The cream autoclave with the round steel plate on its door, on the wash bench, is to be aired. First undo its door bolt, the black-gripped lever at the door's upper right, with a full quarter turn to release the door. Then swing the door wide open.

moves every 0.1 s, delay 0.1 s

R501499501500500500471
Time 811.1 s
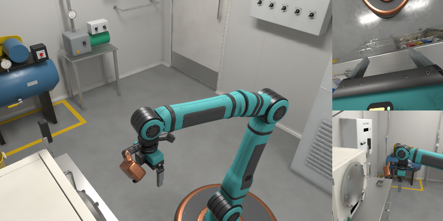C536 R484692423500600500564500423110

R492497498497500503500
R478494493493500508460
R462490489489500513471
R452488486487500517479
R446486484485500519500
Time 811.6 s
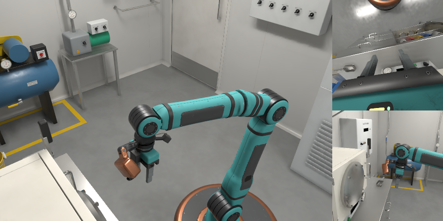C536 R474690420489599491564500423049

R444484483484500520496
R442483482483500520500
R441483482483501521500
R442483482483501521500
R443483483484501521497
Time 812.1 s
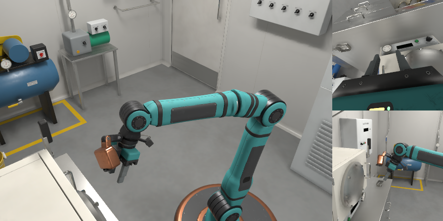C536 R453685413466590471564499423045

R446482484484500521500
R447481484484500520500
R450483483485500518500
R454486482488500515500
R462490482491501511500
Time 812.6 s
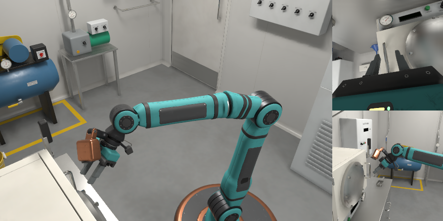C536 R429678405444568453564500423042

R470493483494501508500
R480495487
hold
hold
R500499499
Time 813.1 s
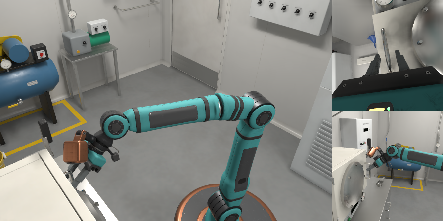C536 R421676401439562450563500422042

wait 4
R502498501
R502497501
hold
R502498501
hold
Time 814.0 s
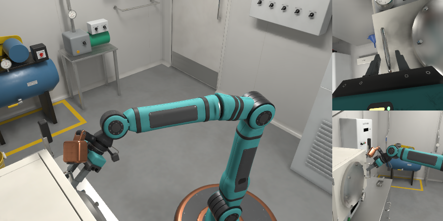C536 R421676401439562450563500422042

hold
hold
R501499500500500500460
R501499500500500500460
R501499500500500500460
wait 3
R501498500500500500469
hold
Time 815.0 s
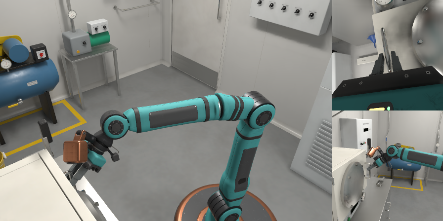C536 R421676401439562450563500422012

R503498502
R511498508500503500500
R521498514500507500500
R530498519500510500500
R534498521500511500500
R534498519500510500500
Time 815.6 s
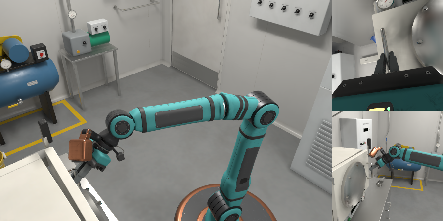C536 R425676404436562454558500419012

R529498516500508500500
R519498510500505500500
R510498505
hold
hold
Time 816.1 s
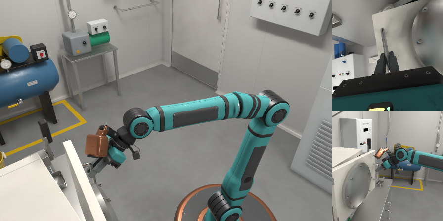C536 R435676409431562462549500413012

R501498501500500500530
hold
hold
hold
hold
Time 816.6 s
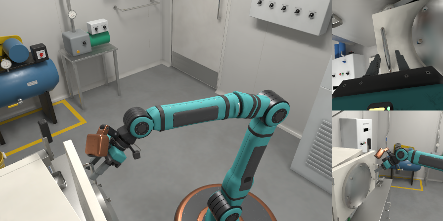C536 R435676410431562462549500413042

R503491501
R506477503
R507459507500499500500
R506445512500498499500
R498439518501496498500
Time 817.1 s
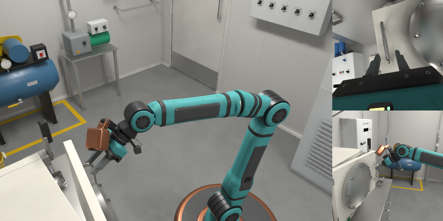C536 R437668411431562461549500413042

R487439523503494496460
R474443526504493495460
R462449526504492494462
R453456523504493494500
R447462519504494493500
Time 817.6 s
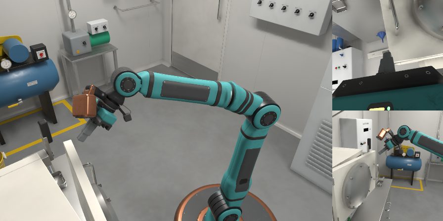C536 R427643420440568458557500418000

R445468512505496493500
R444472505505497494500
R451478493504498495500
R462483481503498496500
R480488471502498498500
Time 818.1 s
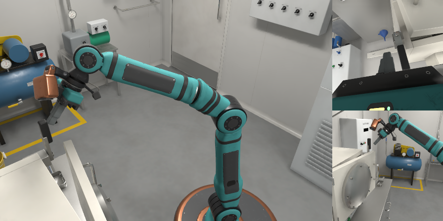C536 R405633422449576460561500421000

R499492467502497499500
R516495465502498499500
R526497465502498497500
R531503462503499495500
R533510460505500493500
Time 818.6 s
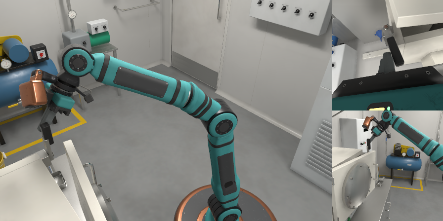C536 R408631409452578461563500423000

R533519460506500492500
R531528462507500491500
R526535469507500491500
R520537476507500492500
R515535484506500493500
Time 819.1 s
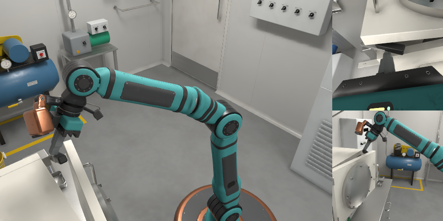C536 R419641395461587469563500422000

R510531489504499494500
R507522494503499495500
hold
hold
hold
